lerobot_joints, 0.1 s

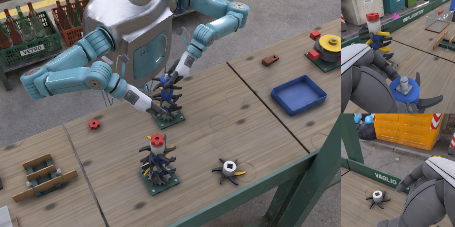R joints 150 81 -109 107 -72 62 -127, 515 -323 334, 11 64 -76, 98 -18 0, 38, tips 15 10 125, 15 83 125, 6 43 74. L joints 101 16 -75 105 95 -53 49, 389 -135 228, -49 -38 -78, -61 79 0, 26, tips 15 -17 124, 15 -73 125, 6 -44 63. Torso joints 207. Base. Camera 1091 -883 1274, -43 47 -77, 74 67 0
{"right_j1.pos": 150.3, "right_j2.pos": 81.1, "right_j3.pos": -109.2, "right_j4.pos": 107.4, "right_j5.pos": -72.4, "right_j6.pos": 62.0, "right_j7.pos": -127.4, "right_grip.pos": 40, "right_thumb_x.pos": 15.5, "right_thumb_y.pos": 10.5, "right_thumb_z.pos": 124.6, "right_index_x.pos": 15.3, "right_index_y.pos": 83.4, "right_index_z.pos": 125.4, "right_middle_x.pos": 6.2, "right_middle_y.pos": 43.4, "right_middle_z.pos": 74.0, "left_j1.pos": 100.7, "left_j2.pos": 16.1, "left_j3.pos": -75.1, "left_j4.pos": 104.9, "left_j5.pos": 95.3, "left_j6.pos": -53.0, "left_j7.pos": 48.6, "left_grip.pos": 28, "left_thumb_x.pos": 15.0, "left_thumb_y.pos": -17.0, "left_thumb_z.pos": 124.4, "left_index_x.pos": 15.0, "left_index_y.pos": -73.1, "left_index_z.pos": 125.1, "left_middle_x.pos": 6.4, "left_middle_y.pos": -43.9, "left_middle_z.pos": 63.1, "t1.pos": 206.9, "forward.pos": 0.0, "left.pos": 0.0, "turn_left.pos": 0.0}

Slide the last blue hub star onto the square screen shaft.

{"right_j1.pos": 150.3, "right_j2.pos": 81.1, "right_j3.pos": -109.2, "right_j4.pos": 107.4, "right_j5.pos": -72.4, "right_j6.pos": 62.0, "right_j7.pos": -127.4, "right_grip.pos": 40, "right_thumb_x.pos": 15.4, "right_thumb_y.pos": 10.2, "right_thumb_z.pos": 124.3, "right_index_x.pos": 15.3, "right_index_y.pos": 83.8, "right_index_z.pos": 125.3, "right_middle_x.pos": 6.2, "right_middle_y.pos": 43.4, "right_middle_z.pos": 74.2, "left_j1.pos": 97.7, "left_j2.pos": 16.7, "left_j3.pos": -77.3, "left_j4.pos": 105.9, "left_j5.pos": 92.1, "left_j6.pos": -50.9, "left_j7.pos": 48.2, "left_grip.pos": 12, "left_thumb_x.pos": 16.3, "left_thumb_y.pos": -37.8, "left_thumb_z.pos": 120.4, "left_index_x.pos": 17.4, "left_index_y.pos": -54.5, "left_index_z.pos": 120.5, "left_middle_x.pos": 6.3, "left_middle_y.pos": -43.9, "left_middle_z.pos": 63.0, "t1.pos": 206.9, "forward.pos": 0.0, "left.pos": 0.0, "turn_left.pos": 0.0}
